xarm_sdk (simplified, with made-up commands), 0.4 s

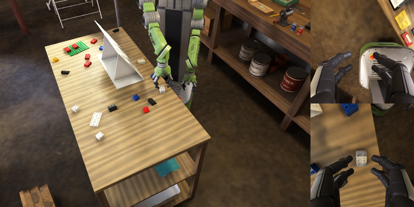R 627 79 851, 0 0 -100, -45 89 0, 44, tips 18 -30 147, 18 30 146, -18 30 147, -18 -30 147. L 249 207 503, 0 0 -100, 0 -100 0, 49, tips 18 33 146, 18 -33 146, -18 -33 146, -18 33 146. Base. Camera 1704 337 1865, -66 -19 -73, -26 97 -2
right.set_servo_cartesian([626.6, 79.4, 851.4, 179.9, -0.1, -153.0])
right.set_gripper_position(296)
right.move_thumb(18.4, -29.9, 146.8)
right.move_index(18.4, 30.0, 146.2)
right.move_middle(-18.4, 29.9, 146.7)
right.move_ring(-18.4, -29.9, 146.8)
left.set_servo_cartesian([248.9, 206.8, 503.0, 179.9, 0.1, 0.0])
left.set_gripper_position(332)
left.move_thumb(18.4, 32.6, 146.4)
left.move_index(18.4, -32.6, 146.3)
left.move_middle(-18.4, -32.6, 146.3)
left.move_ring(-18.4, 32.6, 146.3)
base.move(0.0, 0.0, 0.0)

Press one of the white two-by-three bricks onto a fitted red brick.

right.set_servo_cartesian([626.9, 77.4, 851.4, 179.9, -0.1, -153.0])
right.move_thumb(18.4, -30.1, 146.8)
right.move_index(18.4, 29.4, 147.0)
right.move_middle(-18.4, 29.9, 146.8)
left.set_servo_cartesian([249.0, 206.9, 503.0, 179.9, 0.1, 0.0])
left.set_gripper_position(335)
left.move_thumb(18.4, 32.9, 146.5)
left.move_index(18.4, -33.3, 146.1)
left.move_middle(-18.4, -33.3, 146.1)
left.move_ring(-18.4, 33.3, 146.1)
